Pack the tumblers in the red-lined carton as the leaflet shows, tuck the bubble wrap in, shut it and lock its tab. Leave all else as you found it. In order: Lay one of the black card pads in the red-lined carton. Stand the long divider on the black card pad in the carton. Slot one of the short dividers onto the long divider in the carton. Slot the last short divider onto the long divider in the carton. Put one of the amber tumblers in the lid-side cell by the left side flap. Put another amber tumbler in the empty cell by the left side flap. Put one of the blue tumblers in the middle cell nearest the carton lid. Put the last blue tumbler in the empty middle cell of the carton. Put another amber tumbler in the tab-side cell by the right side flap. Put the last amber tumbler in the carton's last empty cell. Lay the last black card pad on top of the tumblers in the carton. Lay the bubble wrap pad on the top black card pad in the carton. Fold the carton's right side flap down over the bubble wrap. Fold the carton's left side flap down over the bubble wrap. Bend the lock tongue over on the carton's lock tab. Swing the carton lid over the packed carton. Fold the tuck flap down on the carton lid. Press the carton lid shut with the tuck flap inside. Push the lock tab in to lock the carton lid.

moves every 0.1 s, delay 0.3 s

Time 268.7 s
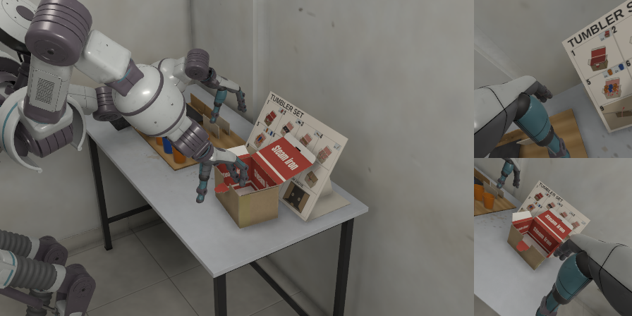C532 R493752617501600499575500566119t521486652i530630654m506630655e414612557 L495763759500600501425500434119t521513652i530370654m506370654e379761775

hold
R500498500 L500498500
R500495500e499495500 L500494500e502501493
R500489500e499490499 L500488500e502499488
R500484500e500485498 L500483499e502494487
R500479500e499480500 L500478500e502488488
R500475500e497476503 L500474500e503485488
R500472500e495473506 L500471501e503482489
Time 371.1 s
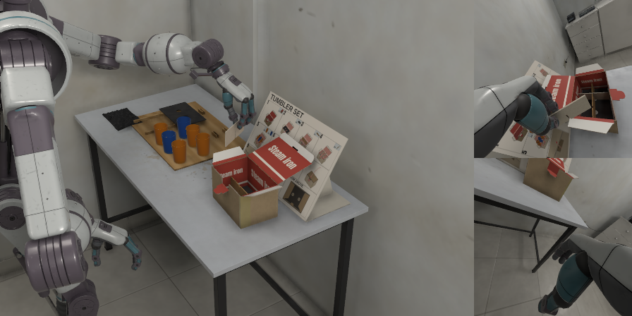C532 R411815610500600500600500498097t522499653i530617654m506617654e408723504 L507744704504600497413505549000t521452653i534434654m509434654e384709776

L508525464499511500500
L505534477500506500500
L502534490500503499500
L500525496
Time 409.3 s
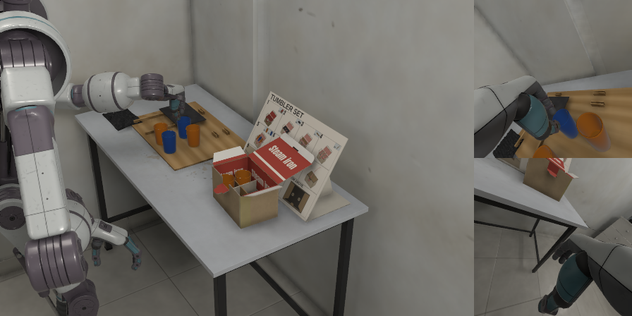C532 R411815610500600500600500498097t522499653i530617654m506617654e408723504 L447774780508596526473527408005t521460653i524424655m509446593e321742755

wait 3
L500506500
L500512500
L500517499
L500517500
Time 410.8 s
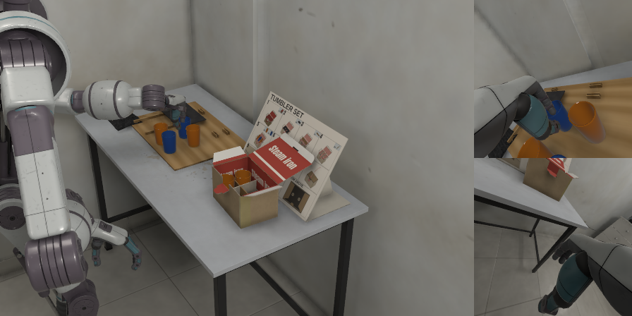C532 R411815610500600500600500498097t522499653i530617654m506617654e408723504 L447784780507596526473527408005t521460653i524424655m509446593e320744753

Lt500496500i500504500
Li500505500
Lt500497500i501505500
Lt500497500i501505500
Lt500501500i501505500
Lt500502500i500505500
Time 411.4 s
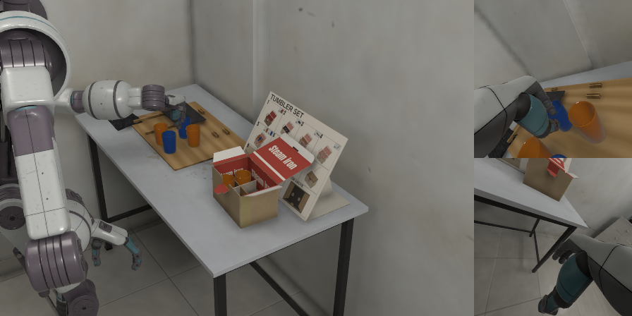C532 R411815610500600500600500498097t522499653i530617654m506617654e408723504 L447784780508596526473527408000t521457653i524428655m509446593e320744753

Lt500498499i500502499
Lt501490498i501507497m500500497
Lt501485496i502511495m500501496
Li502512495m500500496
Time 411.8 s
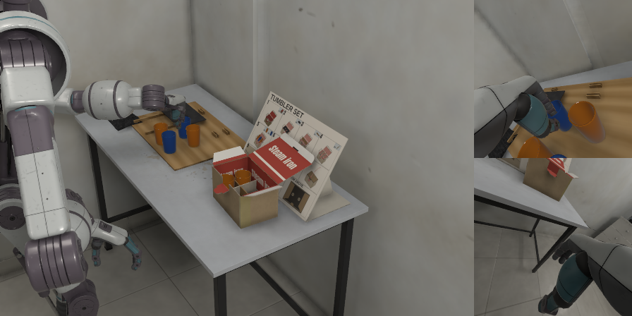C532 R411815610500600500600500498097t522499653i530617654m506617654e408723504 L447784780508596526473527408000t521457653i525434655m509446593e320744753

Lm500500496
Lm500500496
L500498500m500500496
L500491500t502488497m500500496
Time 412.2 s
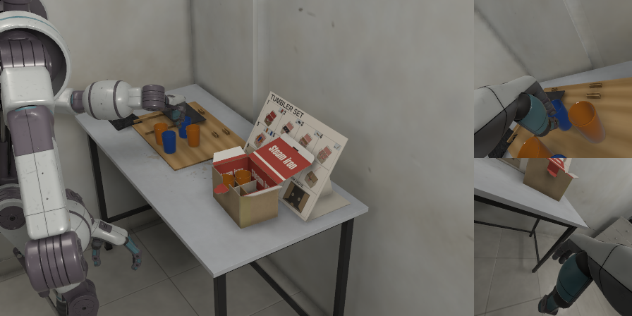C532 R411815610500600500600500498097t522499653i530617654m506617654e408723504 L447784780508596526473527408000t521453652i525435654m509446588e320744753

L500481500
L500470500m500500496
L500463499e505494509
L501458497e508493511
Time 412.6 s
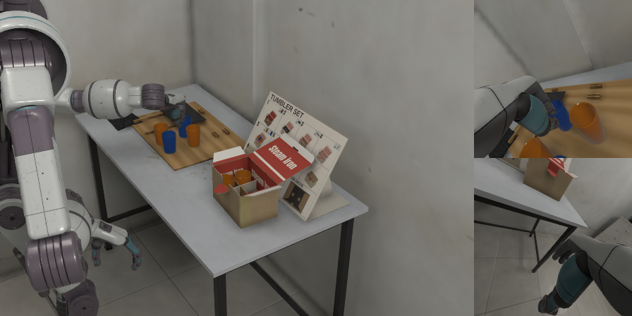C532 R411815610500600500600500498097t522499653i530617654m506617654e408723504 L447781780508596526473527408000t521453653i525435654m509446583e320744753

L503457494500501500500t502489496m500498498e511494510
L507459488500502500500e516497507
L512460481500504500500e521499505
L518465471500506500500e527502501
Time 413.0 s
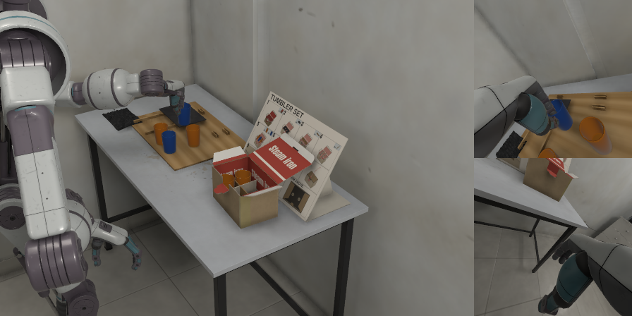C532 R411815610500600500600500498097t522499653i530617654m506617654e408723504 L448766779508596526473528408000t521452653i525435654m509446580e322742756

L522473463500508501500e530505496
L526483456500509501500e532507491
L529489452500510500500e532508488
L530494450500510500500e532508486
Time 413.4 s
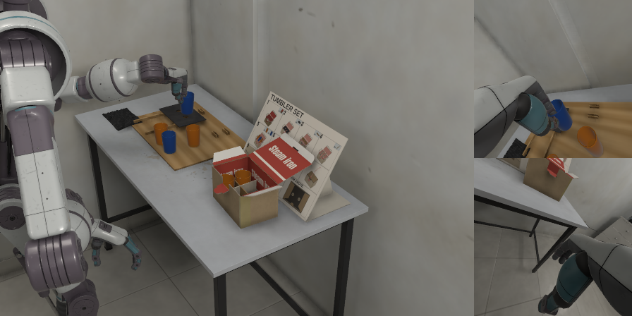C532 R411815610500600500600500498097t522499653i530617654m506617654e408723504 L453752770510596526467528410000t521452652i525435654m509444579e329741758

L530495450500511500500e532508484
L530495450500511500500e532507484
L529496450500511500500e532507482
L529496450500511500500e532506482
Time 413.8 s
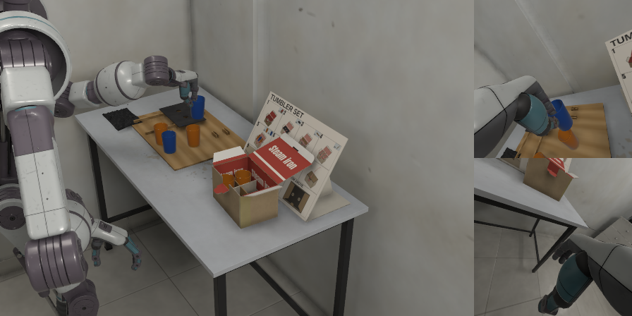C532 R411815610500600500600500498097t522499653i530617654m506617654e408723504 L464748751512596525455528415000t521452652i525435654m509444579e342744753

L530495450499511500500e532505481
L530495450499510500500e533503480
L530495450499510499500e532502480
L529496449500511499500e531502479
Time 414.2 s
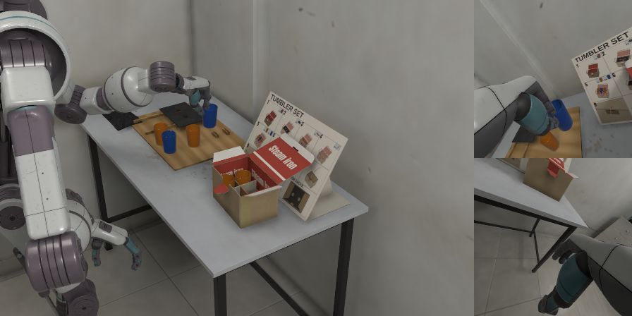C532 R411815610500600500600500498097t522499653i530617654m506617654e408723504 L476746731515596523442528423000t521452652i525435654m509444579e356747746

L529496450500511500500e531501479
L529495450499511500500e532499478
L530494450499511499500e531497478
L530496449499511500500e530497477
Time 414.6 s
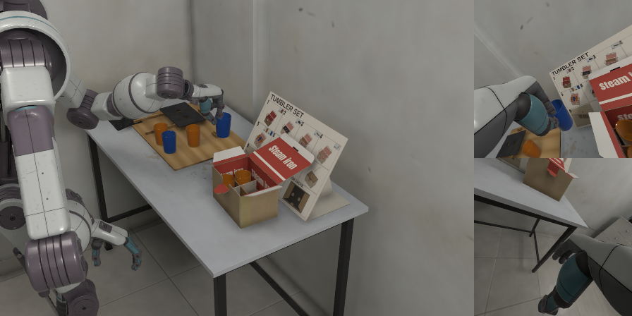C532 R411815610500600500600500498097t522499653i530617654m506617654e408723504 L488745710518596521432528432000t521452652i525435654m509444579e369748738

L529496450499511500500e530496476
L529497451500511499500e528495477
L528502452500510499500e524496478
L524513460499508499500e515498481
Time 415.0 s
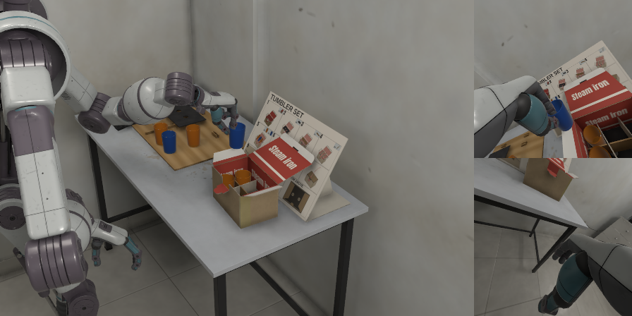C532 R411815610500600500600500498097t522499653i530617654m506617654e408723504 L500743690521596517423527443000t521452652i525435654m509444579e382747728

L517526471499507500500e504502486
L509530484t503489497e495505494
L503523495
L500512500
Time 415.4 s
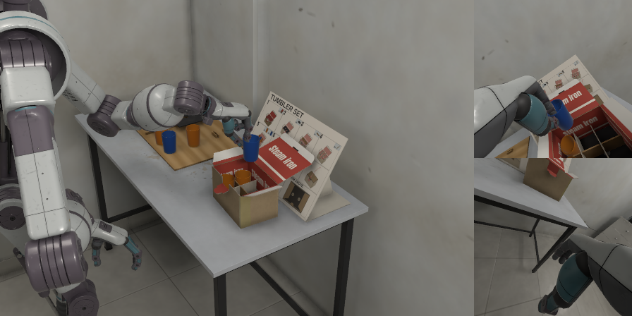C532 R411815610500600500600500498097t522499653i530617654m506617654e408723504 L510744673523596515417527452000t521452652i525435654m509444579e393745719

hold
hold
L500500500
hold
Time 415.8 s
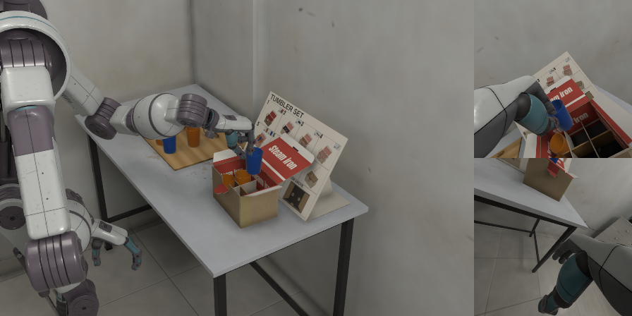C532 R411815610500600500600500498097t522499653i530617654m506617654e408723504 L512753669523596514415527455000t521452653i525435654m509444579e391747717

hold
hold
L499508501499500499500
L499519502498501498500
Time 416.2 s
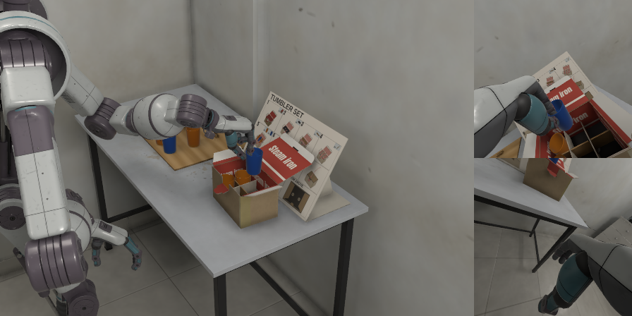C532 R411815610500600500600500498097t522499653i530617654m506617654e408723504 L512754669523596514415527455000t521452653i525435654m509444579e391747717

L498531504498501498500
L498535504498500498500e483507505
L499539502
L500539501
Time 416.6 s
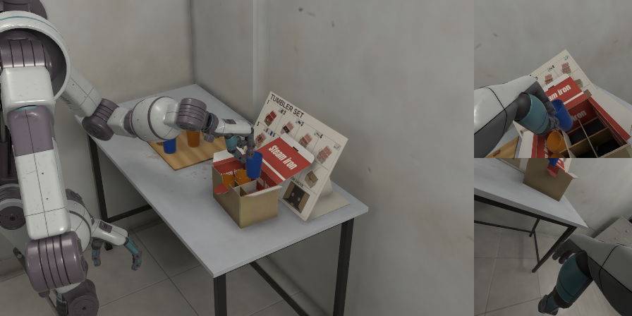C532 R411815610500600500600500498097t522499653i530617654m506617654e408723504 L512759670524596512415527455000t521452653i525435654m509444579e389748717

L500539500
L499534500e490504500
L499525500
L499517501t504488496i502511496
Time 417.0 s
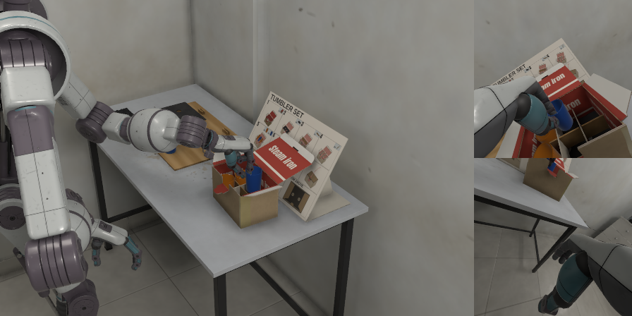C532 R411815610500600500600500498097t522499653i530617654m506617654e408723504 L512774670525596511415527455000t521452653i525435654m509444579e383751718

hold
hold
L500504500
hold
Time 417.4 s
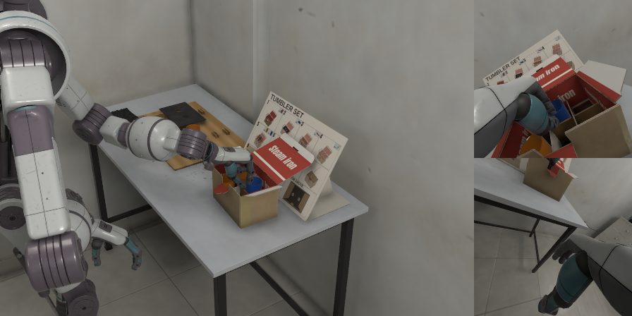C532 R411815610500600500600500498097t522499653i530617654m506617654e408723504 L512783671526596511415528455000t521451652i525434654m509444579e380752717

hold
L500500500t504491497i502512496
hold
Li502514495
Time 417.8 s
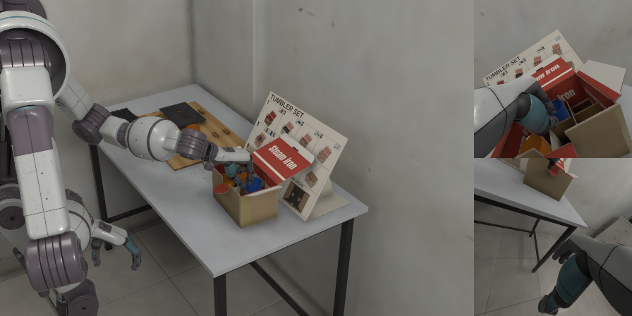C532 R411815610500600500600500498097t522499653i530617654m506617654e408723504 L511783671526596511415528455000t521450652i525433655m509444579e379752717

hold
hold
L500500500
hold
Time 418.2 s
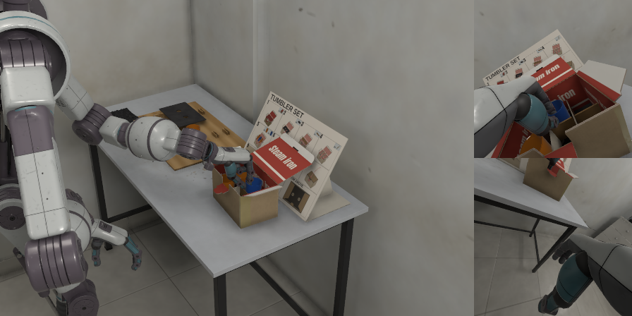C532 R411815610500600500600500498097t522499653i530617654m506617654e408723504 L511783671526596511415528455000t521451652i525434655m509444579e379752717

hold
hold
L500500500
hold
hold
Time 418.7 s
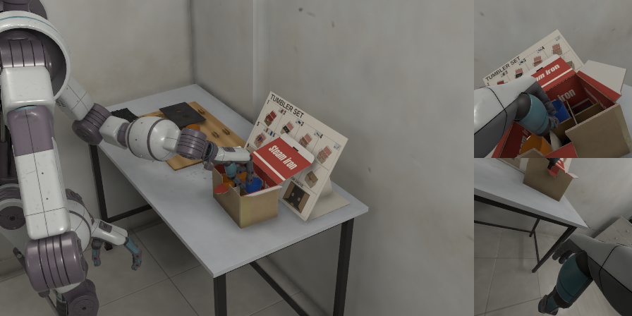C532 R411815610500600500600500498097t522499653i530617654m506617654e408723504 L511783671526596511415528455000t521452652i525434655m509444579e380752717

hold
Lt503490497i502511496
Lt502495498i501505498
Lt500500499i499500500
Lt500501500i500499500
hold
Lt500501500i500500499
Lt501502500i500499499
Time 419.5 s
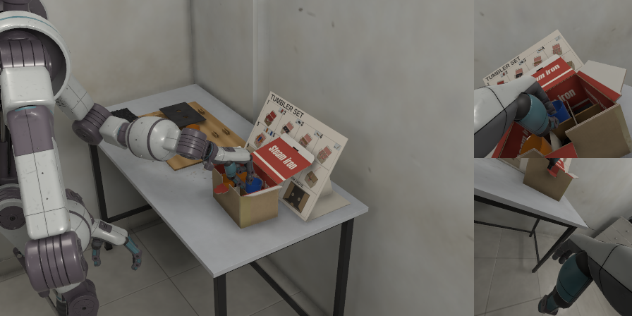C532 R411815610500600500600500498097t522499653i530617654m506617654e408723504 L511783671526596511415528455000t521452652i525434655m509444579e380752717

Lt500505500i499496499
Lt500505500i499495500
Lt500505501i499497501
Lt501505501
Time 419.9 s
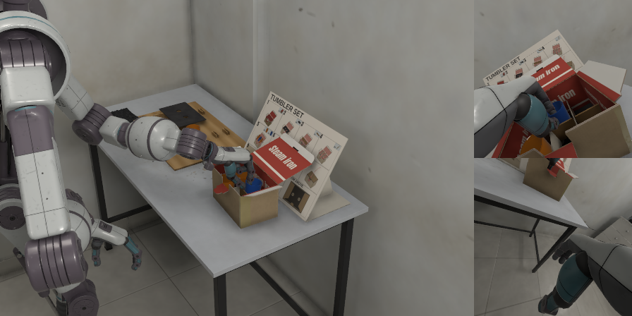C532 R411815610500600500600500498097t522499653i530617654m506617654e408723504 L511783671526596511415528455000t521454652i525432654m509444579e380752717

L500501500t500501500i500501500
L501503500
L501502500t500499500
L500497500t500499500
